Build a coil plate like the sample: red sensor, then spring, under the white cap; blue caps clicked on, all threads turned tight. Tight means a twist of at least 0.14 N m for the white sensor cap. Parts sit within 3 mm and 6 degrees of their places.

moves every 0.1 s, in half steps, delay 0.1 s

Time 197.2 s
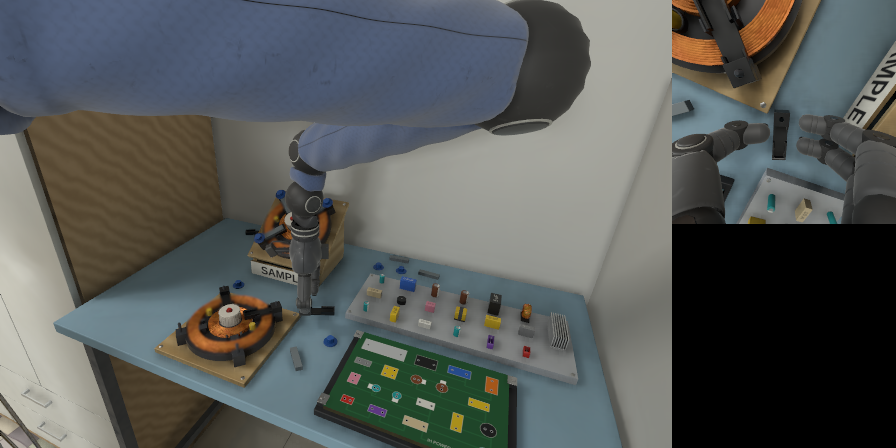C525 R488636433500600506502494600032t500472658i515527660m485527660e536500354

R496502501
hold
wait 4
R496512499
R496522499
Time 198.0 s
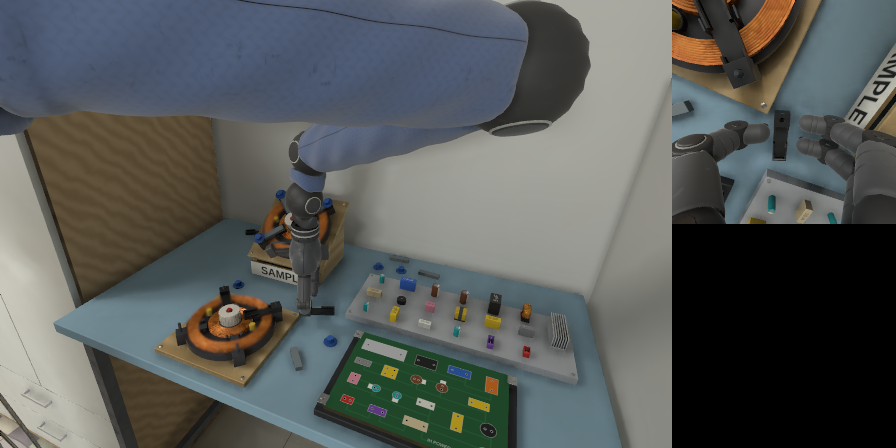C525 R488636433500600506502494600032t500472658i515527660m485527660e536501354

R496526499
R496524501
R496520501
R496512501
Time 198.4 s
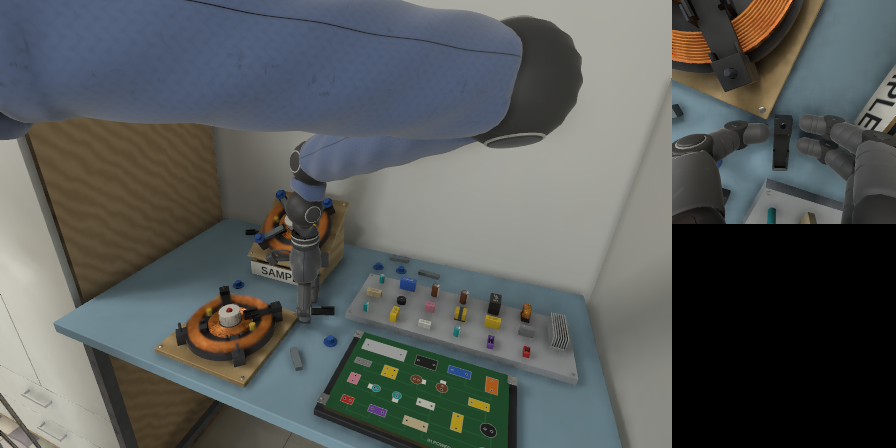C525 R488642433500600506502494600032t500472658i515527660m485527660e535504354

R496506501
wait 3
R496502501
hold
hold
R496502501t500504500i500496500m500496500
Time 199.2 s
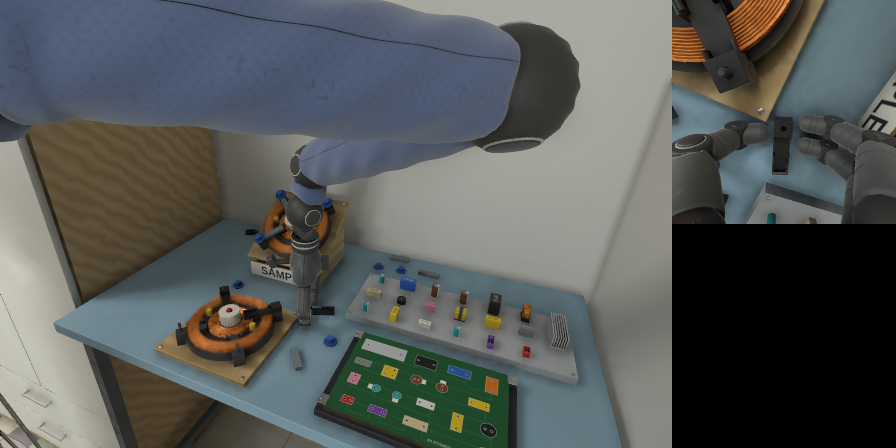C525 R488643433500600506502494600032t500472658i515527660m485527660e535505354

Rt500505500i500495500m500495500
hold
Rt500503500i500495500m500495500
R496502499i500495500m500495500
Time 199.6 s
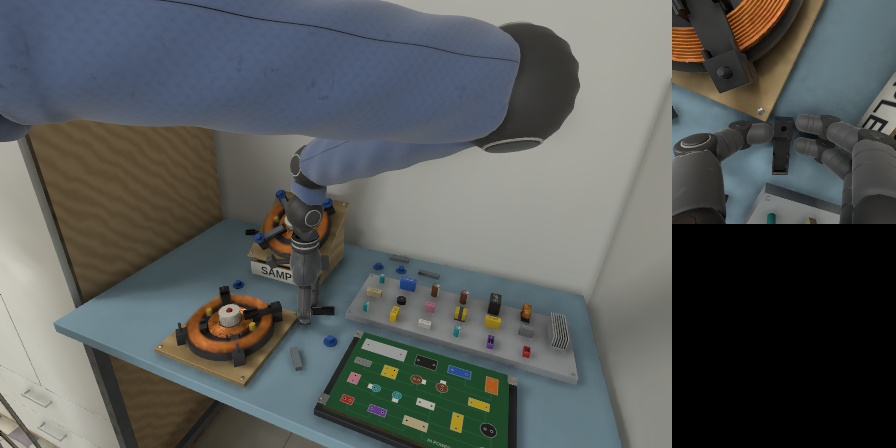C525 R488643433500600506502494600023t500476658i515522660m485522660e535505354

Rt500502500i500495500m500495500
Rt500498500i500501500m500495500
R496502501t500499500i500499500m500500499
Rt500502499i500498499m500499499
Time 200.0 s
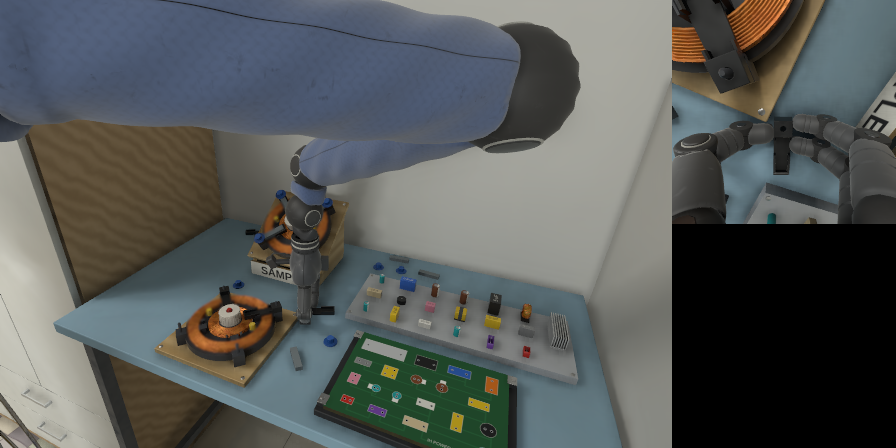C525 R488643433500600506502494600020t500477658i515519660m485517660e535505354

Rt500504499i500496499m500499499
R496500501t500503499i500498499
R496494501i500498499
R496488501
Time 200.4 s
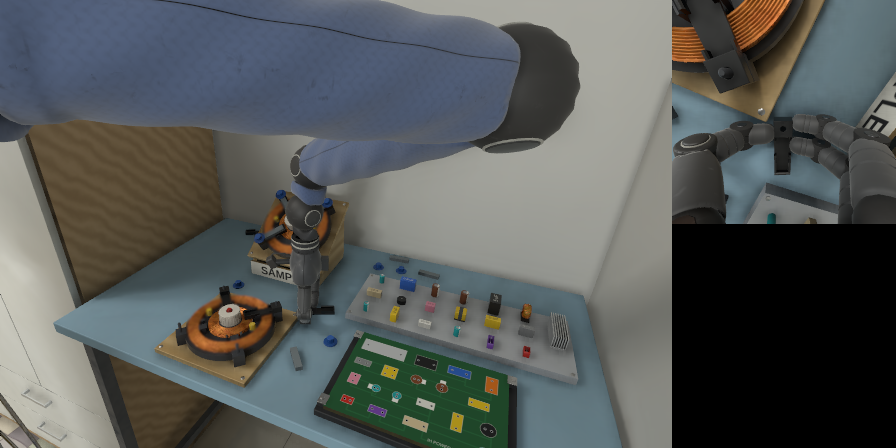C525 R488643433500600506502494600018t500478658i515518660m485518660e535505354

R496482501t500504499i500497499m500497499
R496480499
R496488499
Ri500496499
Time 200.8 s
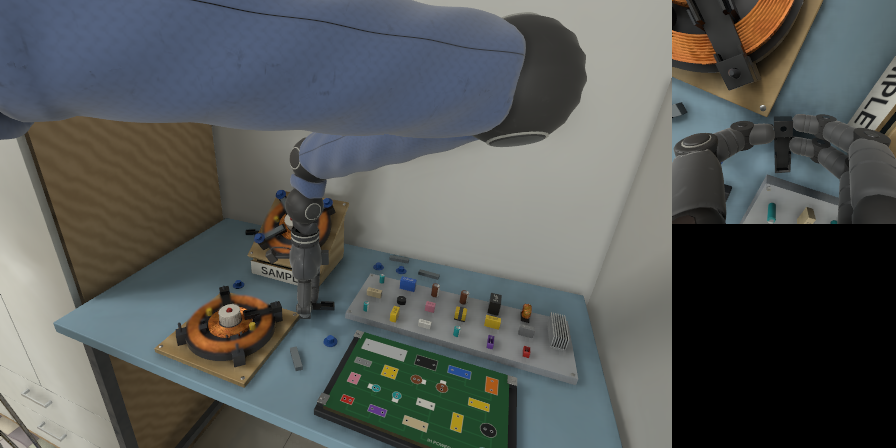C525 R488639433500600506502494600017t500478658i515518660m485518660e535503354

hold
hold
R496486501e519492441
R494468500e520480438
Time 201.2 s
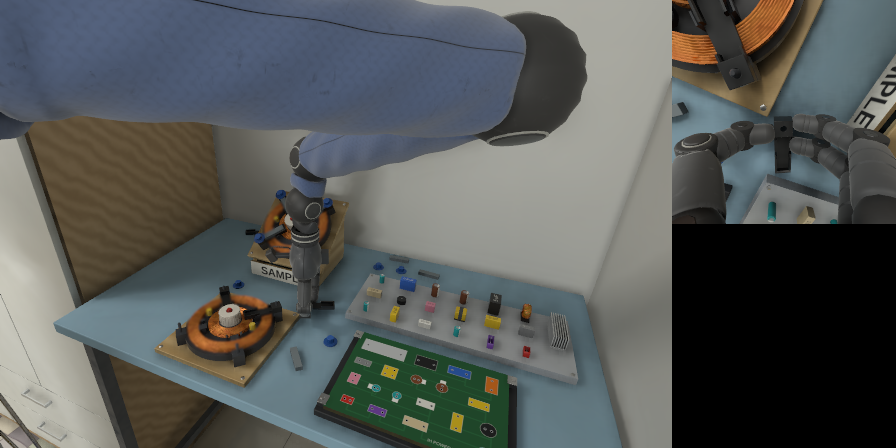C525 R488639433500600506502494600017t500478658i515518660m485518660e535503354

R482452495500498500500e519476436
R463446486500494500500e519474436
R432452473500490500500
R411462463499488498500i500496498m500496499
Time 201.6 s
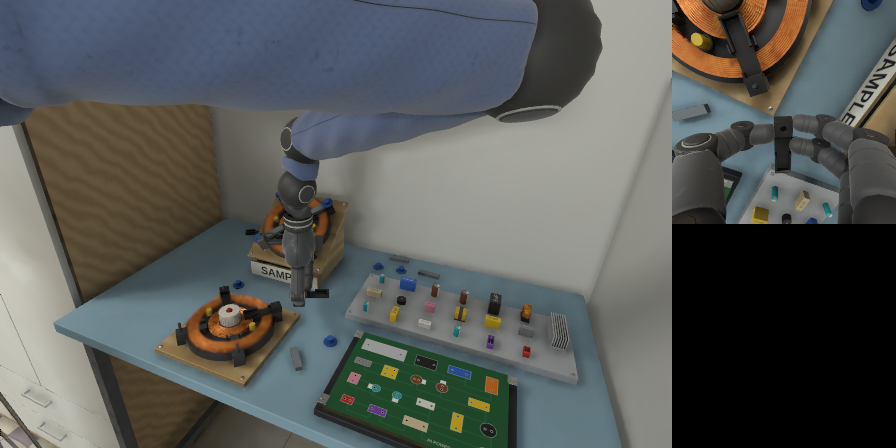C525 R483628430500600507499493600017t500478658i515518660m485518660e536497353

R399474460499486498500t500504499i500495498
R397482459500484500500t500505498i500495497e510504462
R394488457500484500500m500496498e513506465
R396492455500484500500i500494498m500495498e510508470
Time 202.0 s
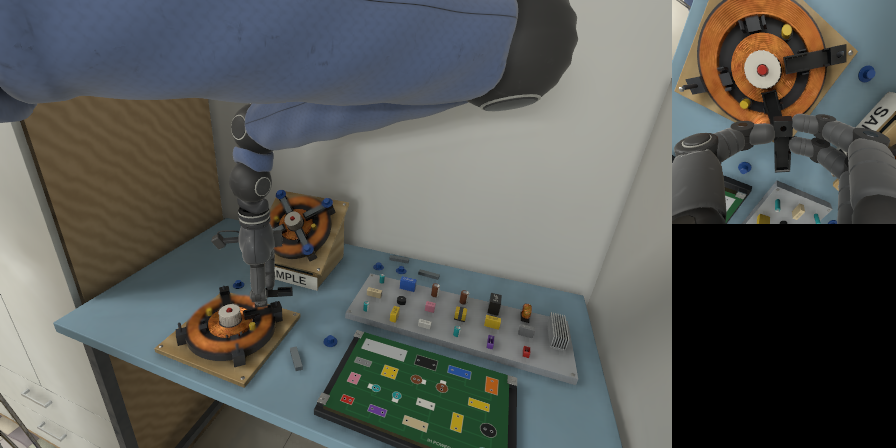C525 R462622421500600508488492599017t500478658i515518660m485517660e534495359

R394498455498484501500e510514478
R396502457498484501500e507522481
R399506458500484500500e508526483
R406510462500484500500e508528483
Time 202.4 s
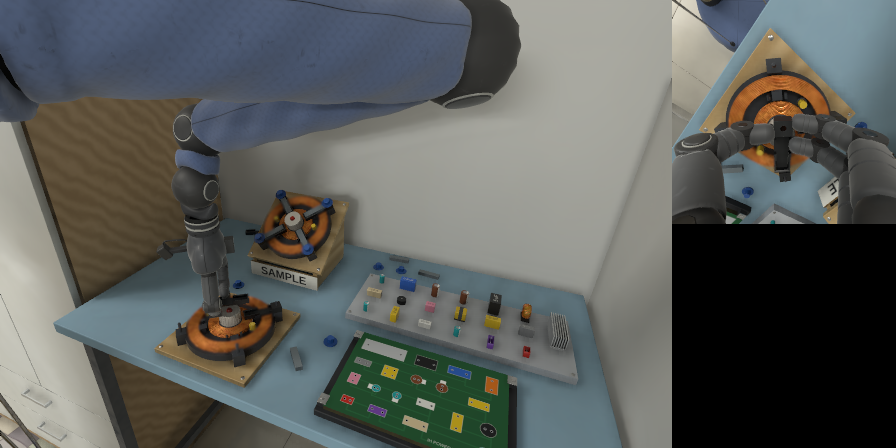C525 R440622411500600509476492597017t500478658i515518661m485517660e528497373

R427516471498488501500e517532466
R451516481498494501500e530528446
R474518489e543522425
R488516495501498502500
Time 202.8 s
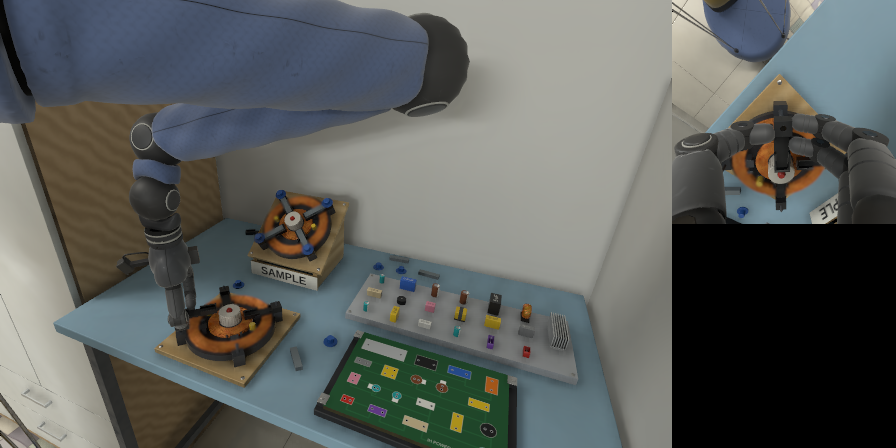C525 R427625405499600509469492595017t500478658i515518661m485517660e520503387

hold
hold
hold
hold
R496502501
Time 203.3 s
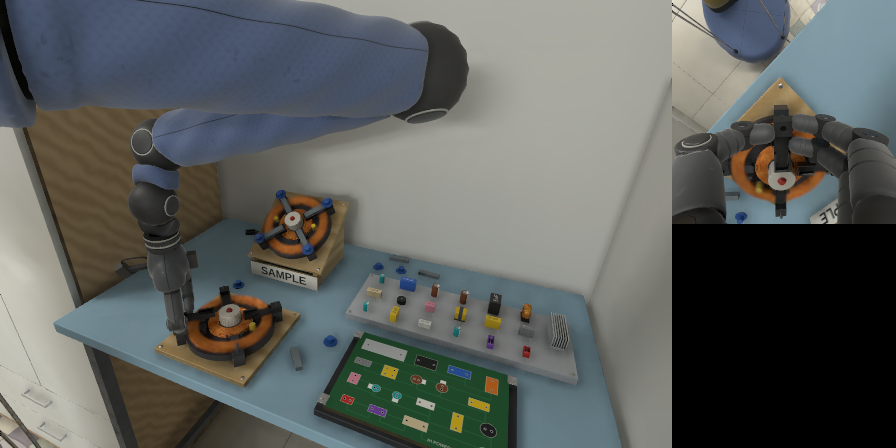C525 R426626405498600509468491594017t500478658i515518661m485517660e520505387

hold
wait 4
R496502499
hold
hold
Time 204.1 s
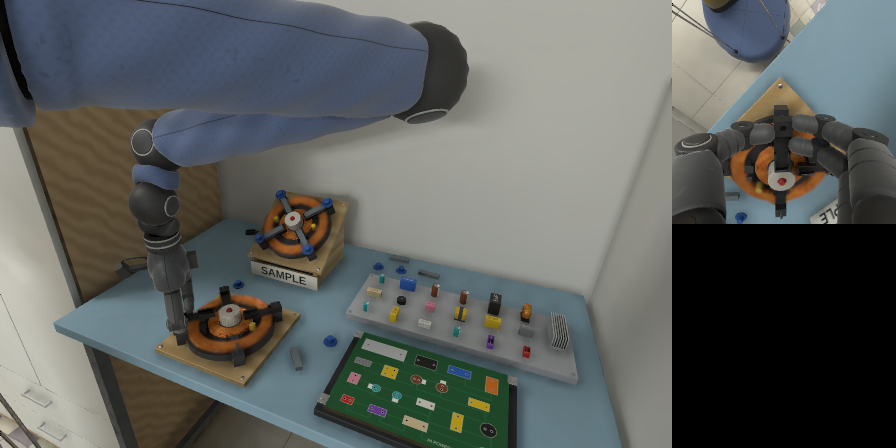C525 R426626405498600509468491594017t500478658i515518661m485517660e520505386

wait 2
R496504501499500498500
R496506501
R496506501
R496506501500498500500
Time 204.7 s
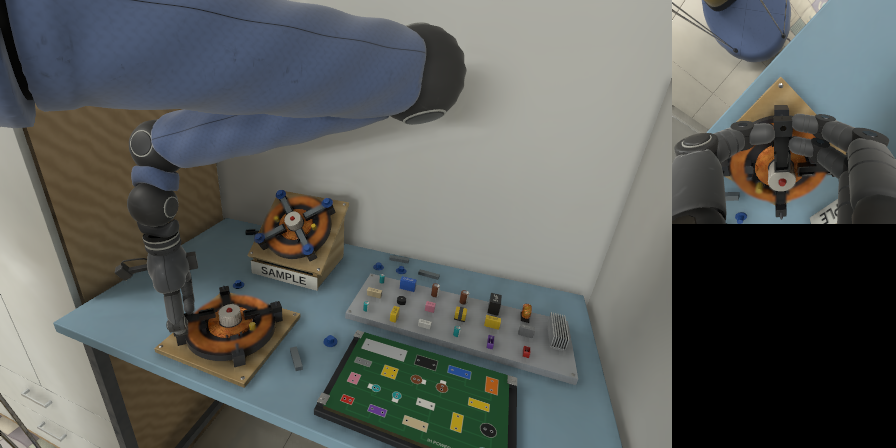C525 R426627405499600509468491594017t500478658i515518661m485517660e519505387

R496506501
R496508499500500500500
R496512499
R496514501
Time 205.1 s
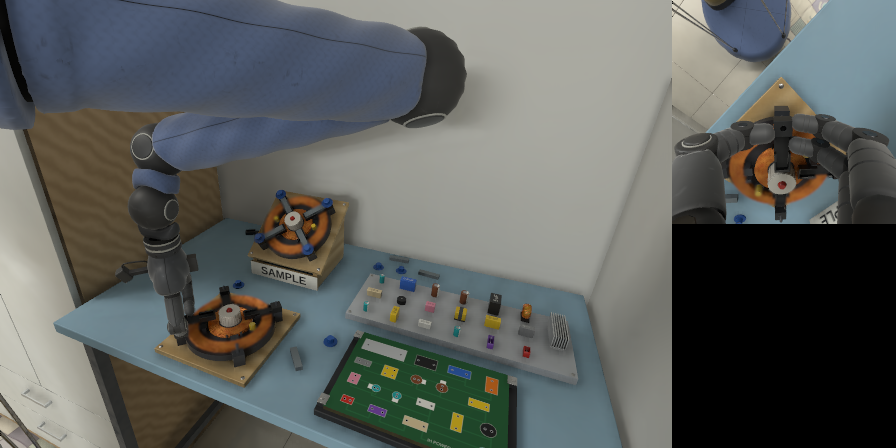C525 R426628405499600509468491594017t500479658i515518661m485517660e519507387

R496498499
R496492499
hold
hold
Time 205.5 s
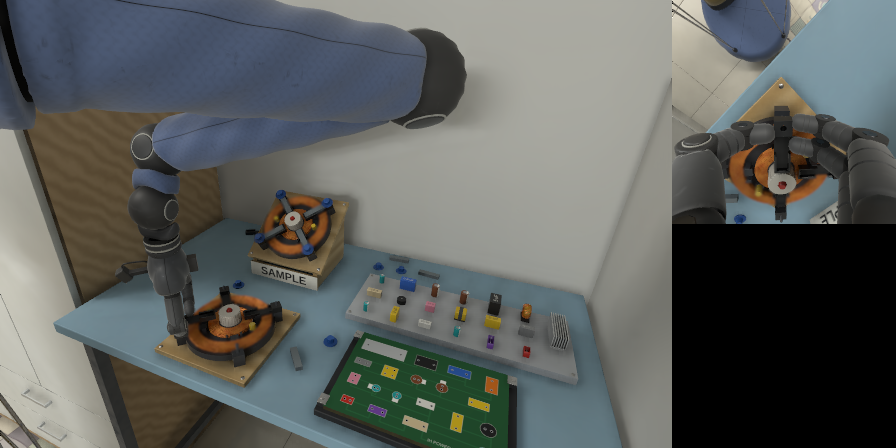C525 R426628405499600509468491594017t500479658i515518661m485517660e519507387

hold
hold
R496496501
R496490501
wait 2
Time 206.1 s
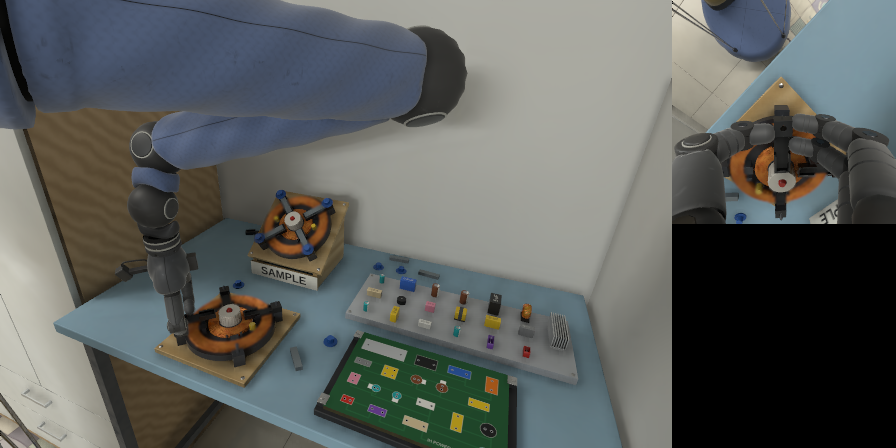C525 R426627405499600510468491594017t500478658i515518661m485517660e519506387

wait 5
R496500501
hold
hold
Ri500494496
hold
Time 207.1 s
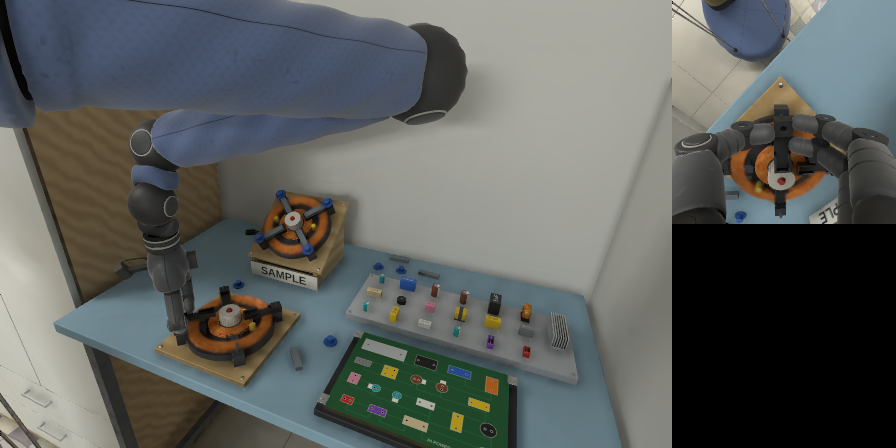C525 R426627405499600510468491594017t500478658i515518661m485517660e519505387

hold
R496504501500500500500
hold
R496506501
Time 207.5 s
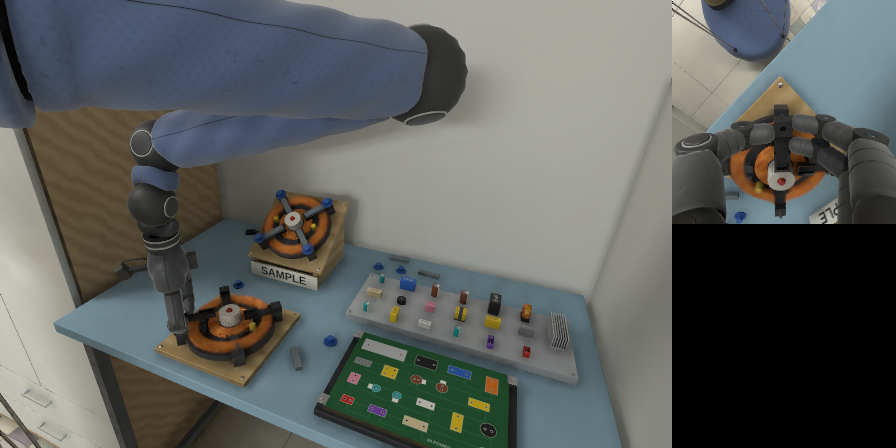C525 R426627405499600510468491594017t500478658i515517660m485517660e519506387

R496506501
R496506501
R496506501
R496510501
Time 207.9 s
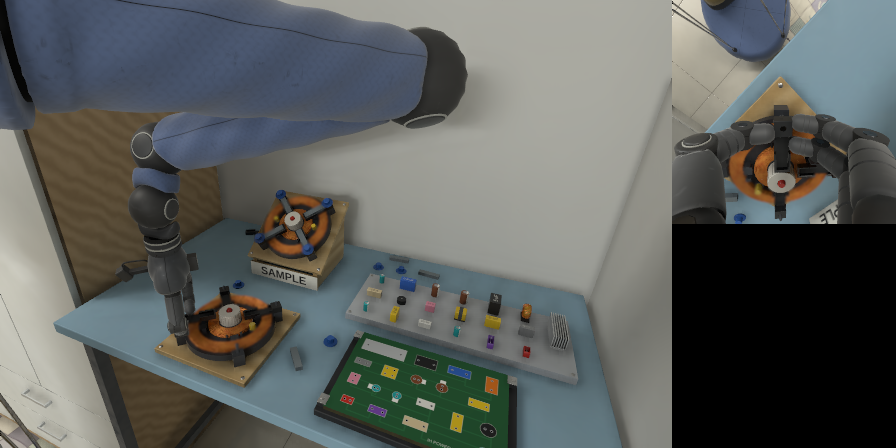C525 R426628405499600510468491594017t500478658i515517660m485517660e519507386

R496512501
R496514501
R496514501
R496512499
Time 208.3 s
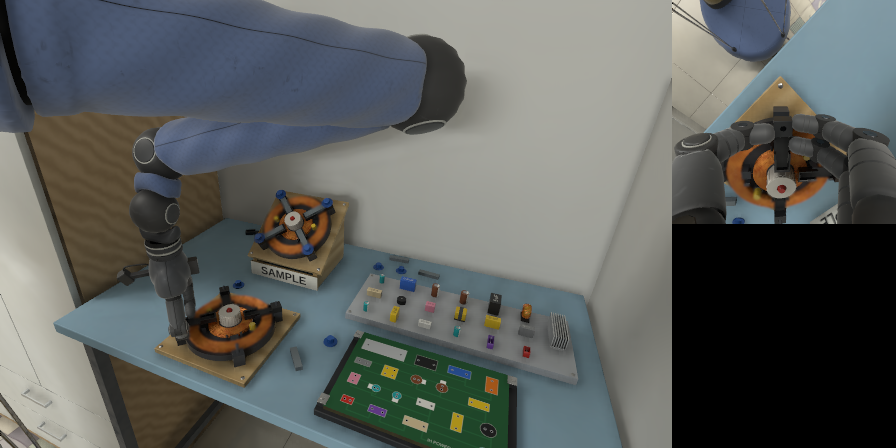C525 R426630406499600510468490594017t500478658i515517660m485517660e519508386

R496512499500500500500
R496514499
R496512499
R496508501
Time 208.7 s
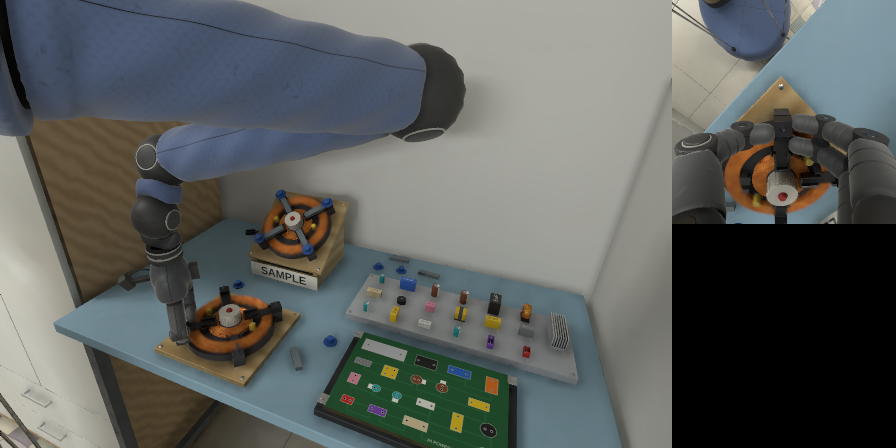C525 R426633405499600510468490594017t500478658i515517660m485517660e520511385

hold
hold
hold
Rt500503500i500497499m500497499
Rt500501500i500499500m500499500
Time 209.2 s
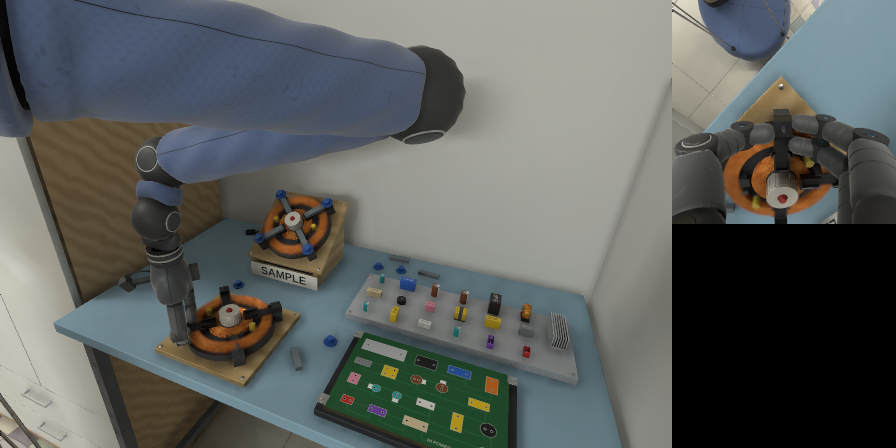C525 R427633405499599510468490594017t500478658i515518660m485517660e520512385

Rt500499500i500501500m500501500
Rt500497500i500503500m500503500
Rt500496499i500504499m500504499
Rt500495500i500505499m500507500
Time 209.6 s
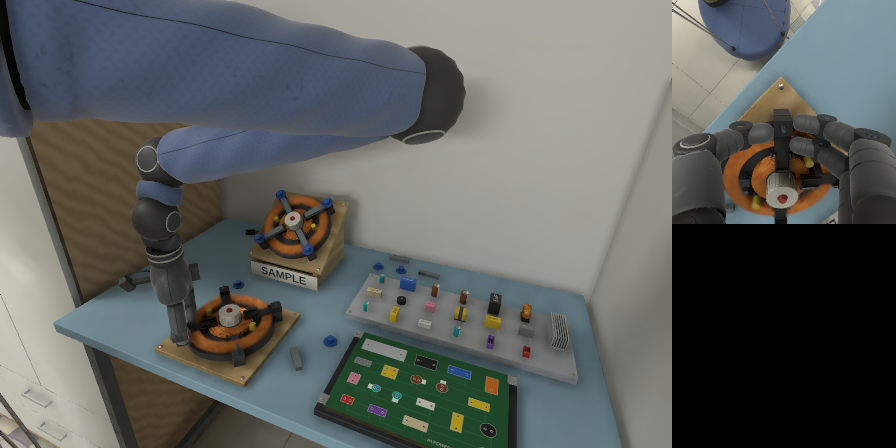C525 R427633405499599510468490594021t500476659i515520661m485519660e520512385

Rt500498500m500505500
hold
Rt500501500
hold
R496498499
R496490499
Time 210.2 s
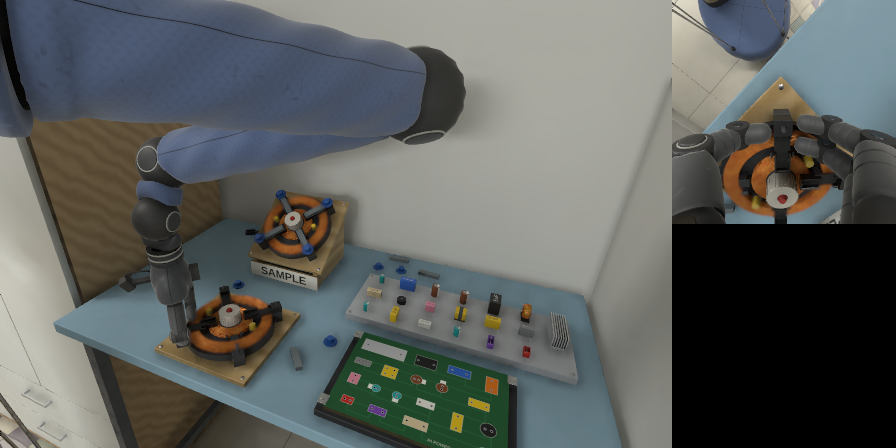C525 R427633405499599510468490594028t500474658i515524660m485524660e520512385

R496482501
R496476501
R494476502e555476414
R494484502e554484412
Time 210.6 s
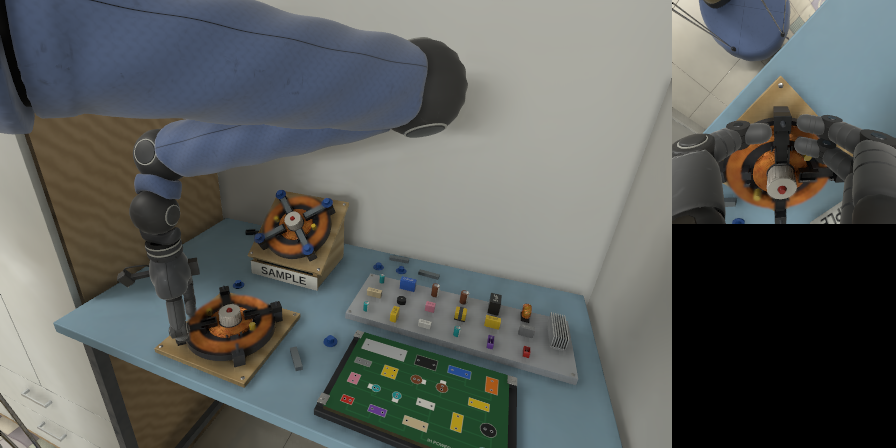C525 R427629405499599510468490594028t500474658i515524660m485524660e520509386

R494490502e555492409
Re553500408
hold
hold
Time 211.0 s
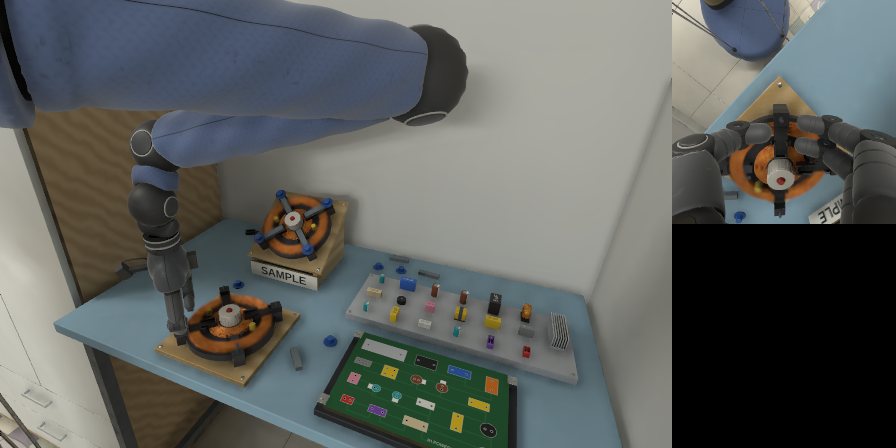C525 R426627405499599510468490594028t500474658i515524660m485524660e520506386

hold
R497494503t500493500i500508500m500508500
R497488511t500488505i500516509m500516508
R496484537498502501500t500483514i500517516m500517515
R495486562496504499500t500475517i500524516m500523515e536478444
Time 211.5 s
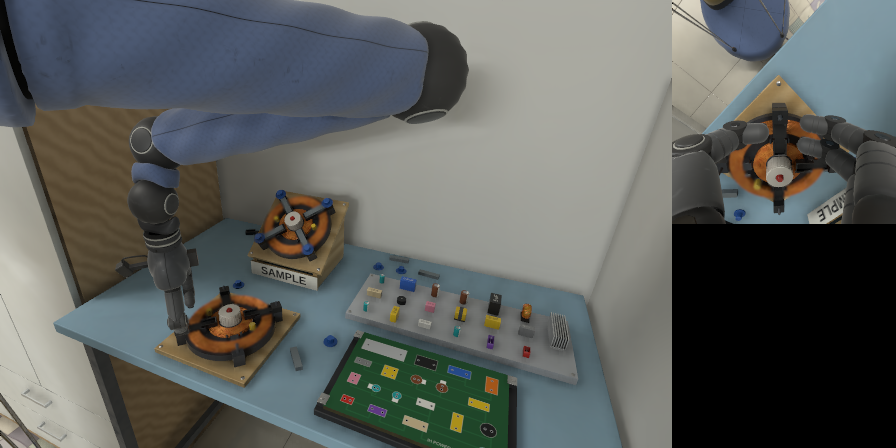C525 R427625406499599510468490594041t500468660i515531662m485531662e519505387

R492488588t500473512i500525509m500525509e526474461
R487490601496504499500t500473505i500526503m500526504
R484492604494504500500
R484494604496504499500i500509500
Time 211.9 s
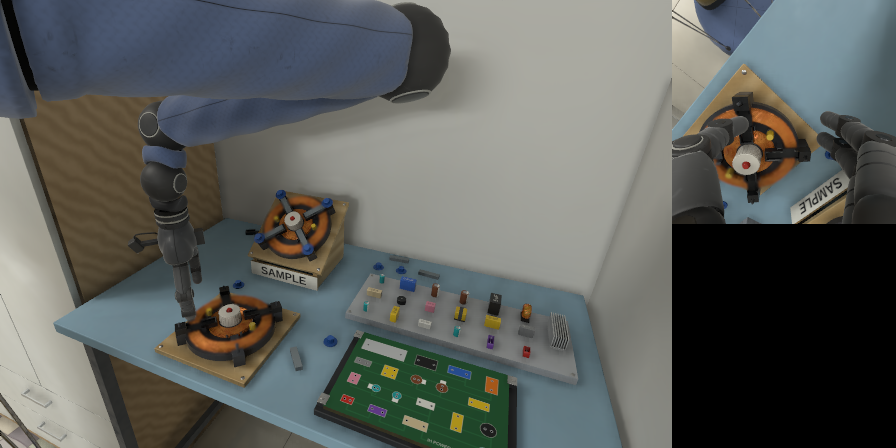C525 R425622423500600507470493595102t500437677i515561678m485561678e514499395

R486496606498504499500i500503500e509492487
R488498605495504497500e507486494
R491498607496504499500
R495500607498504499500
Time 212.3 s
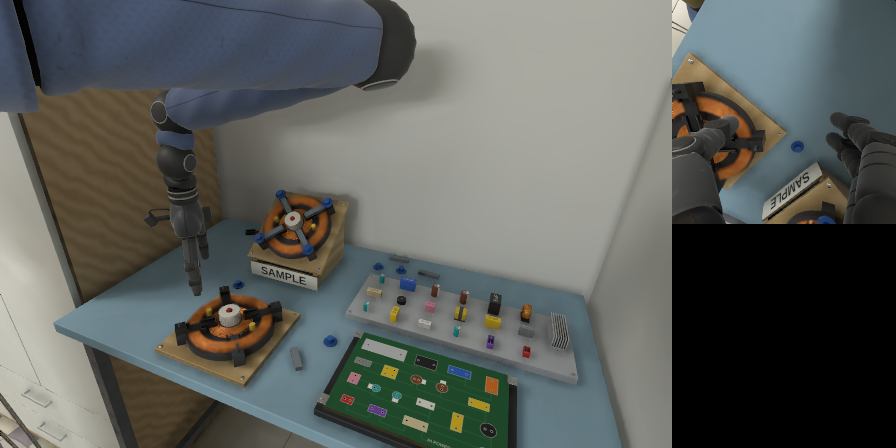C525 R423621446501600503473498596120t500428677i515570678m485570678e504497406

R504502603498502499500
R512502602496504499500e507470496
R519502603496504499500e502450501
R523502604498504499500e505466496
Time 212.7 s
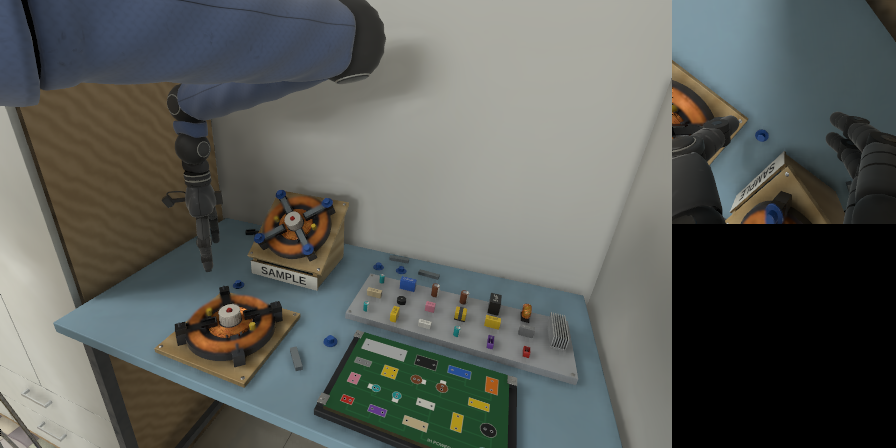C525 R424621469501600498476502597120t500428676i515570678m485570678e495495416

R531504601498504499500e510486493
R536508596498504499500
R542504598498504499500
R543512594498504499500
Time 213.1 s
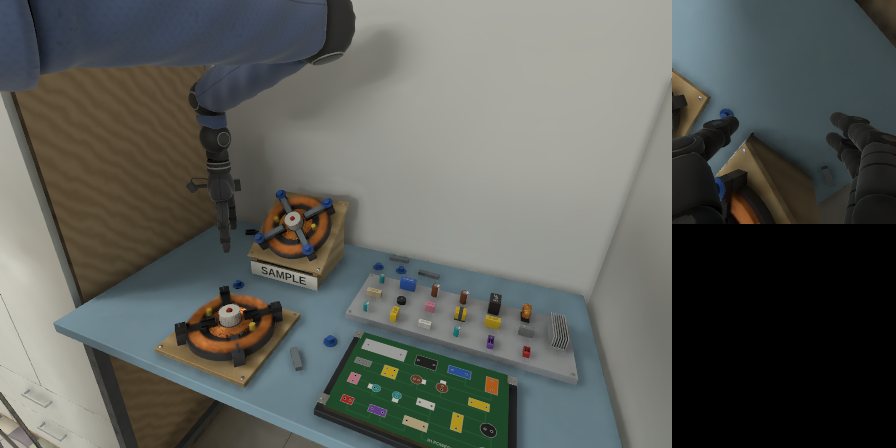C525 R430620491501600495479505598120t500428676i515570678m485570678e484491424

R542512596498504499500
R541514594497502497500e484510511
R533518588497502497500e476510517
R527522580498502499500
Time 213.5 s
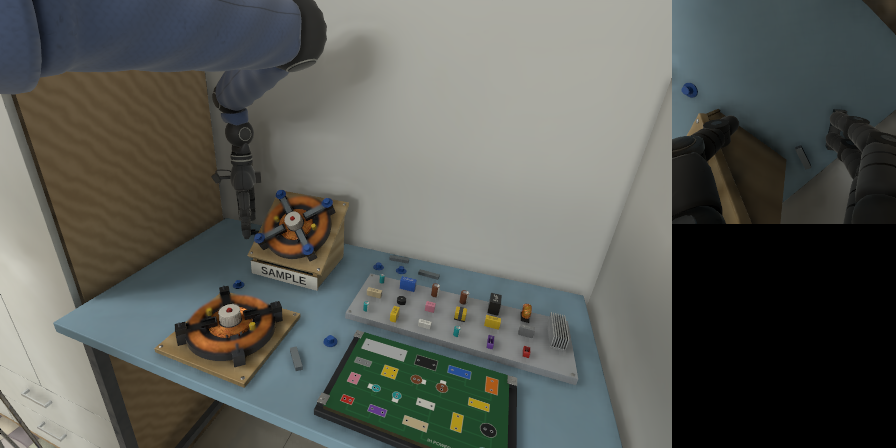C525 R440623511501600491481509598120t500428676i515570678m485570678e472495432

R518528555499502498500
R508534527
R501528510
R501518502
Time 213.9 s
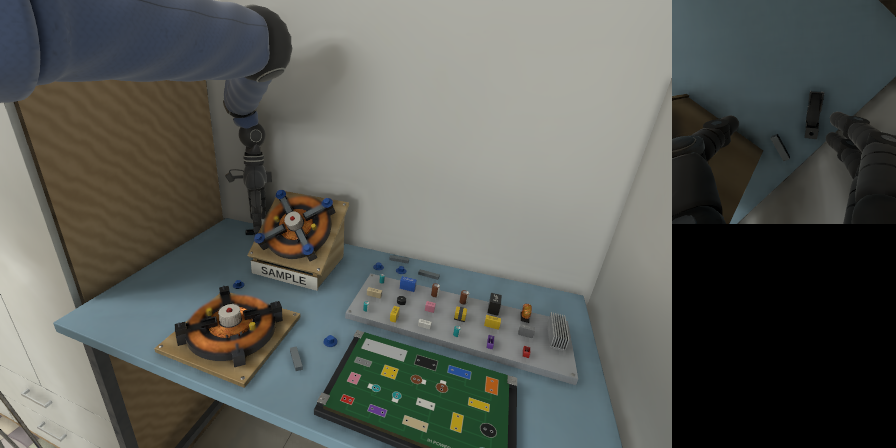C525 R444628523501599489483511598120t500428676i515570678m485570678e459501439

R500512500
hold
hold
hold
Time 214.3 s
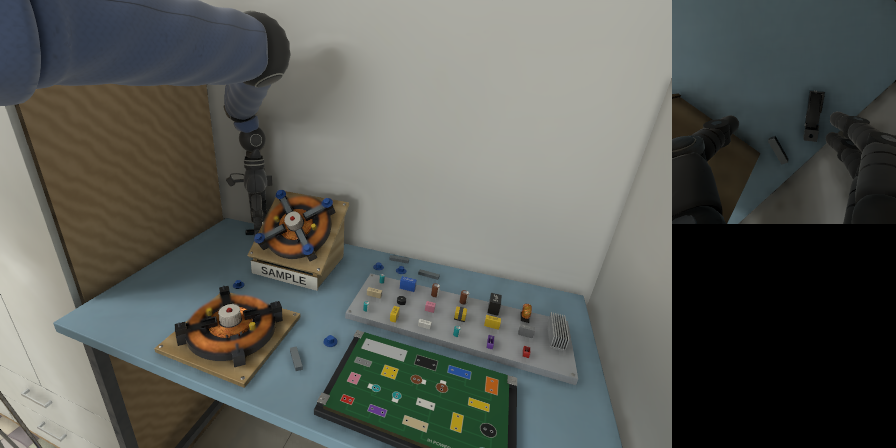C525 R444630524502599490482510598120t500428676i515570678m485570678e458502439

hold
hold
R500502500
hold
hold
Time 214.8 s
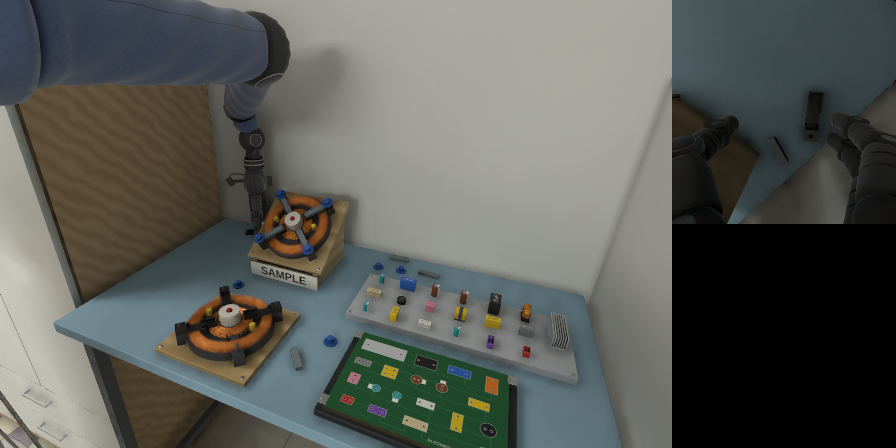C525 R444630524502599490482510598120t500428676i515570678m485570678e458502439

R499502502
hold
hold
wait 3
R498510501
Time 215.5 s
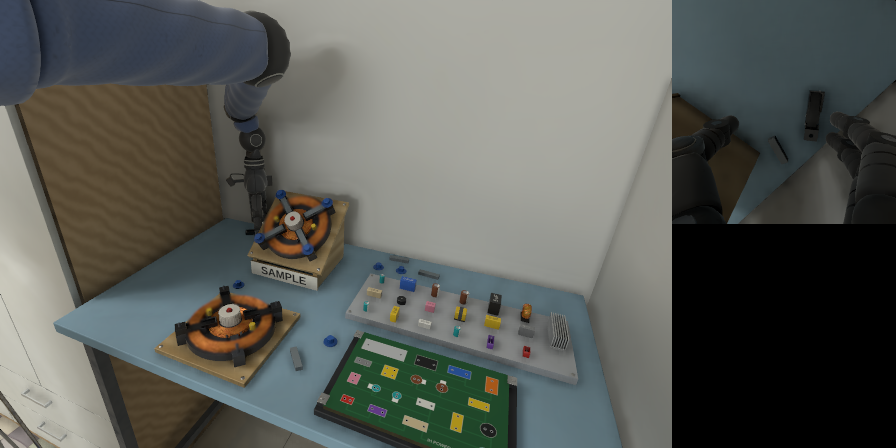C525 R444630524502599490482510598120t500428676i515570678m485570678e458502439

R498520501
R498526501
R499526502
R499522502
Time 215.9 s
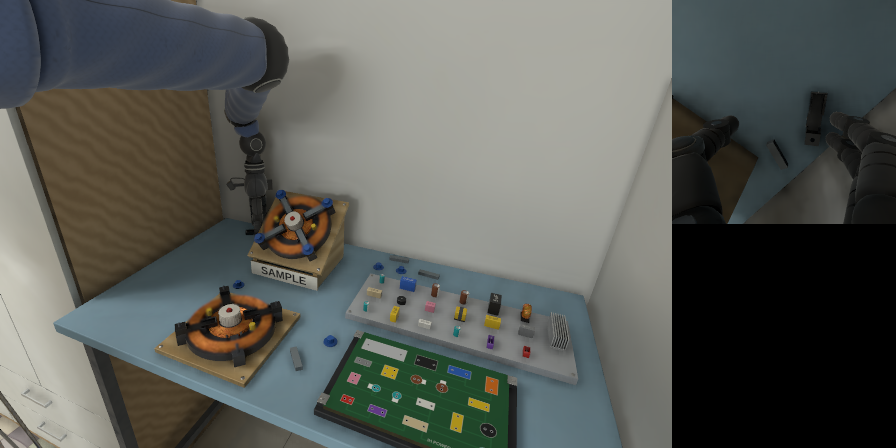C525 R444634524502599490482510598120t500428676i515570678m485570678e458505439

R498516501
R499508496
R499504490
R499502484
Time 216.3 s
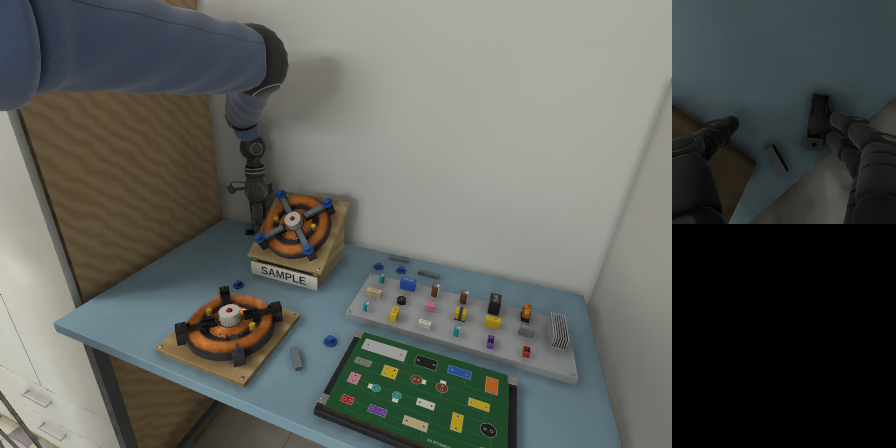C525 R445636523502599490482510598120t500428676i515570678m485571678e457507439

R498502478
R497502474
R497502474e575486464
R497502474e573482463
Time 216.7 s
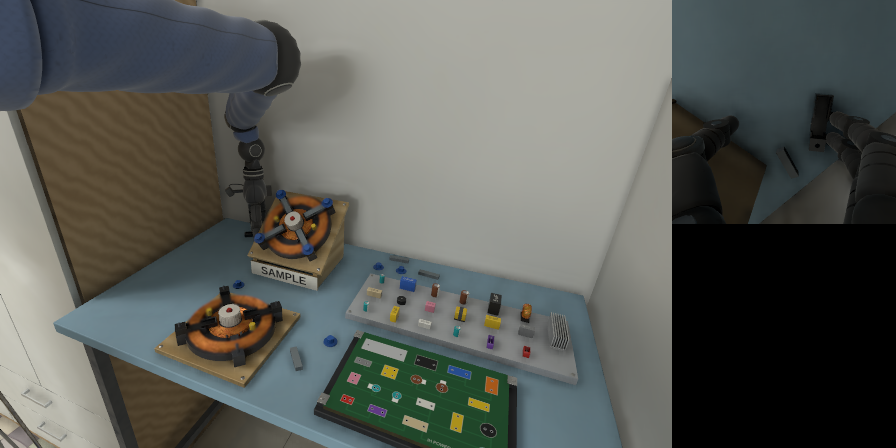C525 R444636518502600490483510598120t500428676i515570678m485571678e463506436

R495502476e569488466
R498502480
R498500484
R498494494
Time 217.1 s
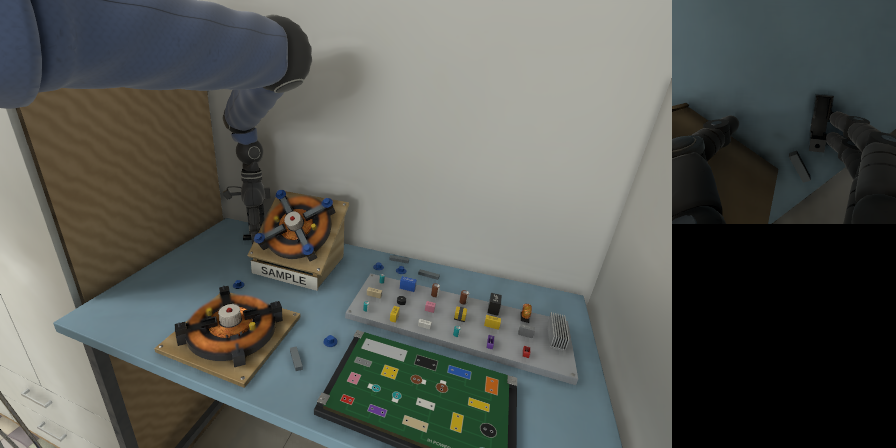C525 R444636513502600490482510598120t500428676i515570678m485571678e468504434

R499486502
R498474507
R498468507
R499478504
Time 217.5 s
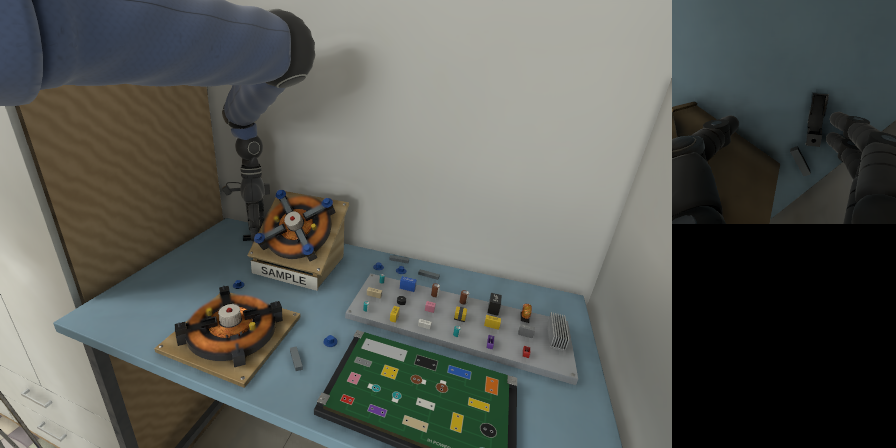C525 R444632513502600490482510598120t500428676i515570678m485571678e469501434

hold
hold
hold
R498500501t500511500i500491500m500491500
R498496501t500514500i500487500m500488500
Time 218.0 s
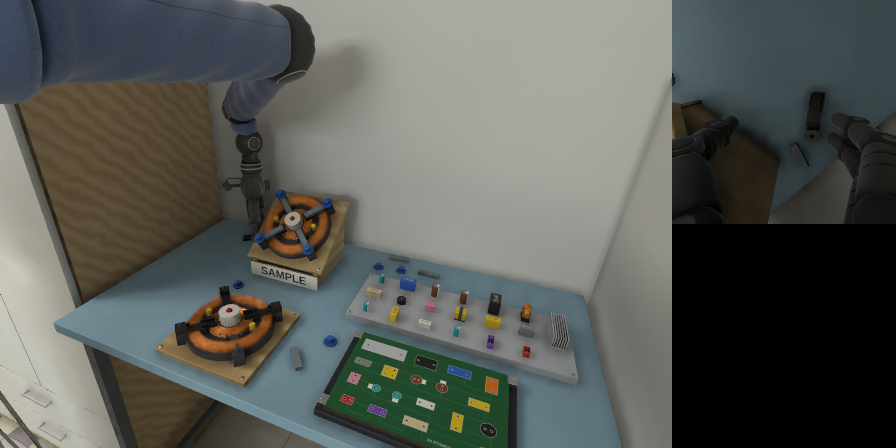C525 R444630513502599490482510598120t500428676i515570678m485571678e469500434

Ri500487500m500488500
R499496502i500487500m500488500
R499496502t500502500i500487500m500488500
R499494504t500503500i500488496m500488498
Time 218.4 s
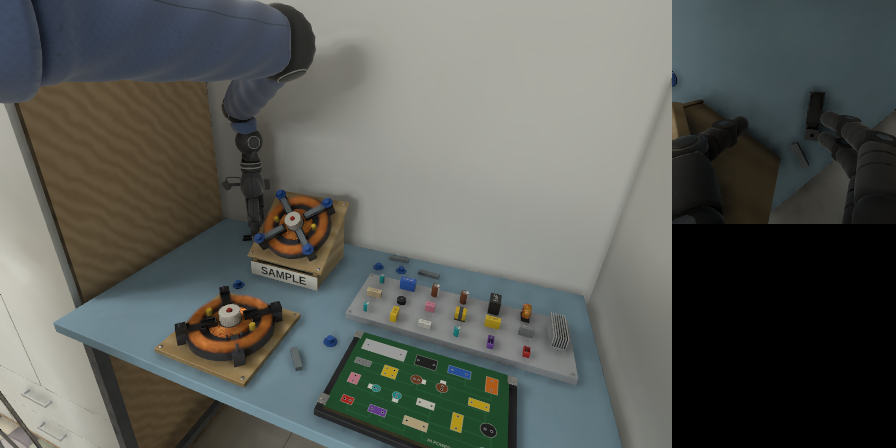C525 R444629513502599490482510598093t500441677i515556678m485557678e469499433

R500496506t500506500i500488490m500488492
R500498508t500509500i500487483m500488487
R501502510502500499500t500511496i500488487m500488485
R502504514504500501500t500512490i500489492m500489489
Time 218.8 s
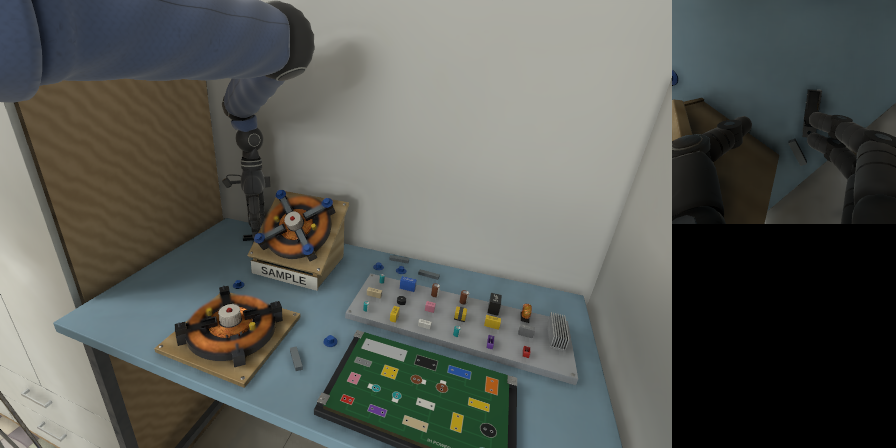C525 R444628514502599490482510598070t500447677i515539668m485541671e469499434

R502506516504500501500t500512486i500497498m500490495
R502506516504500501500t500512486i500496499m500497498
R501510518504500501500t500509491i500497500m500496500
R504512520504500501500t500507496m500498500
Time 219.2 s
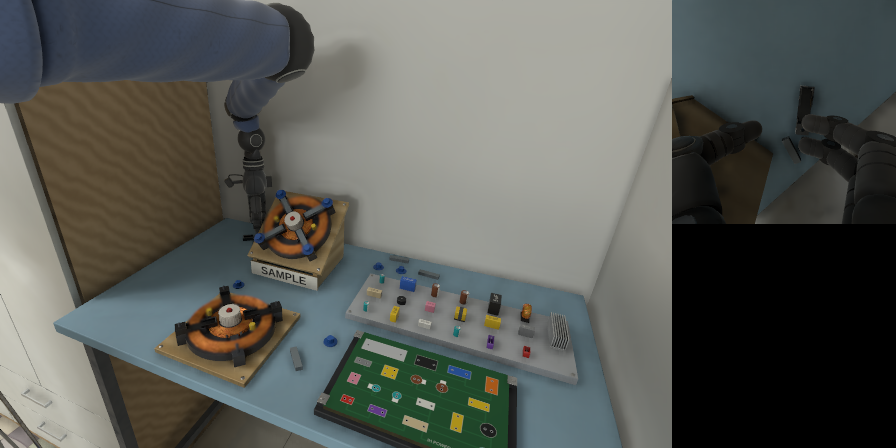C525 R445628518501600493482507598044t500463663i515530660m485529660e469499434

R504514520504500501500t500504500i500499500m500499500
R503516518506500500500t500498503i500496498m500496498
R501516516t500494502i500499500m500499500
R502514514504500499500t500503499
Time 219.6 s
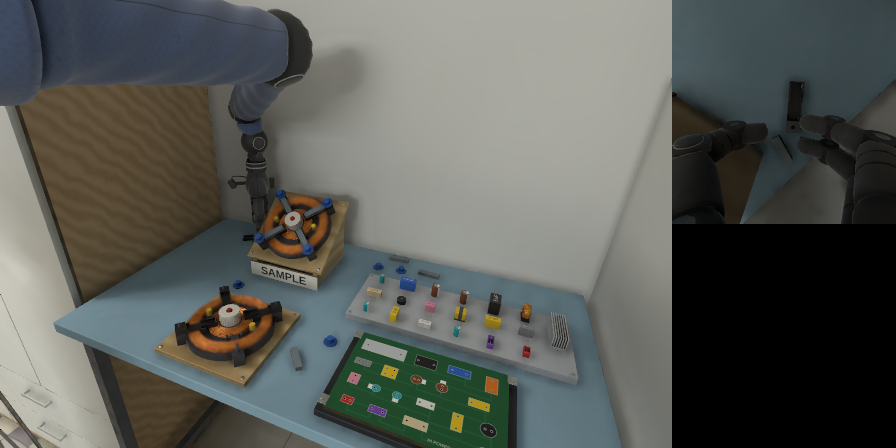C525 R446631522500600496482504598036t500469660i515527660m485527660e468502434

R499512513t500505498i500501501m500501501
R501512510502500501500i500501500e547498474
R500512508502500501500m500501500
R502510508
